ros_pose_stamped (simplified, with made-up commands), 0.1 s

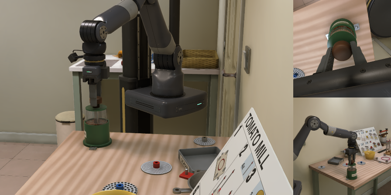R 260 -514 146, 0 -1 -100, -65 76 0, 39. Camera 1267 -1150 477, -74 62 -26, 65 76 0
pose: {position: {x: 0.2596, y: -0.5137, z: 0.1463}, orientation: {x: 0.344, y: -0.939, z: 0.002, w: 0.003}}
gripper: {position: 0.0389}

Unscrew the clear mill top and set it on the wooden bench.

pose: {position: {x: 0.2592, y: -0.5140, z: 0.1496}, orientation: {x: 0.557, y: -0.831, z: 0.000, w: -0.002}}
gripper: {position: 0.0003}
